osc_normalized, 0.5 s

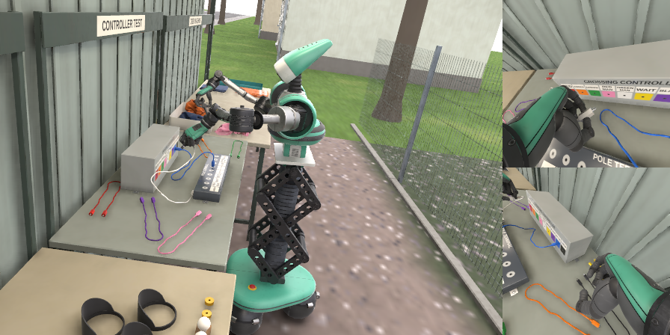R 489 -408 1071, -15 26 -96, 87 49 0, 14, tips 18 26 107, 17 67 107, 6 43 74, -10 40 66, -22 40 59. L 483 104 1002, 10 -25 -96, -83 -55 6, 1, tips 18 -35 105, 18 -58 106, 6 -45 62, -10 -43 56, -22 -42 51. Base. Camera 237 1923 1646, -3 -93 -36, -99 -2 13

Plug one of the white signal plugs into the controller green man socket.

[0.000, 0.000, 0.000, 0.000, 0.000, 0.000, 0.70, 0.000, 0.000, 0.000, 0.000, 0.000, 0.000, 0.000, 0.000, 0.000, 0.000, 0.000, 0.000, 0.000, 0.000, 0.000, 0.044, -0.288, -0.194, 0.000, 0.064, 0.800, 1.00, -0.003, -0.003, -0.002, 0.000, 0.000, 0.004, 0.000, 0.000, 0.000, 0.000, 0.000, 0.000, 0.000, 0.000, 0.000, 0.000, 0.000, 0.000]
